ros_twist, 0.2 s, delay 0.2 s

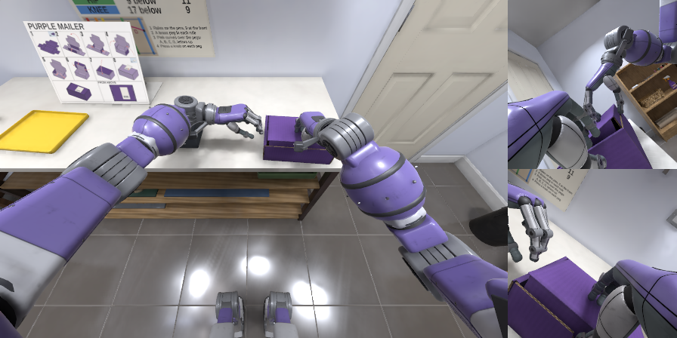R 542 -148 98, 27 2 -96, 96 7 27, 49, tips 15 16 124, 21 79 125, 3 80 125, -13 76 122. L 578 -4 89, -2 -68 -73, 2 73 -68, 21, tips 15 -26 125, 23 -67 126, 6 -56 122, -10 -40 66. Base. Head 0 56. Camera 159 0 491, 56 0 -83, 0 -100 0

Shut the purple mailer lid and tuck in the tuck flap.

right_twist: {linear: {x: -0.005, y: -0.001, z: -0.024}, angular: {x: -0.02, y: 0.41, z: 0.00}}
right_gripper: {position: 0.056}
right_thumb: {thumb_x: 0.000, thumb_y: -0.017, thumb_z: 0.000}
right_index: {index_x: 0.000, index_y: 0.019, index_z: -0.001}
right_middle: {middle_x: 0.000, middle_y: 0.005, middle_z: -0.001}
right_ring: {ring_x: 0.000, ring_y: 0.000, ring_z: 0.000}
left_twist: {linear: {x: -0.050, y: 0.150, z: 0.027}, angular: {x: -0.03, y: -0.05, z: 0.66}}
left_gripper: {position: 0.026}
left_thumb: {thumb_x: 0.000, thumb_y: 0.000, thumb_z: 0.000}
left_index: {index_x: 0.000, index_y: 0.000, index_z: 0.000}
left_middle: {middle_x: 0.002, middle_y: -0.005, middle_z: 0.000}
left_ring: {ring_x: 0.000, ring_y: 0.000, ring_z: 0.000}
cmd_vel: {linear: {x: 0.000, y: 0.000}, angular: {z: 0.00}}
head: {pan: 0.00, tilt: 0.00}
